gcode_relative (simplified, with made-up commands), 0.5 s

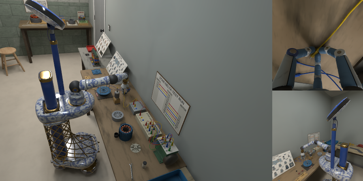R 614 168 11, 2 0 -100, -96 28 -2, 11, tips 0 -16 143, 10 6 142, -11 7 142. Base. Camera -66 -1369 1302, 38 71 -59, 91 -40 11

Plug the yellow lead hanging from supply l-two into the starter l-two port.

G91 G1 X3.2 Y-0.8 Z-0.1 A0.0 B0.0 C0.0 S0.0
M100 (thumb) 0.0 5.7 -2.6
M100 (index) -5.9 -2.8 -3.2
M100 (middle) 5.8 -3.7 -3.3
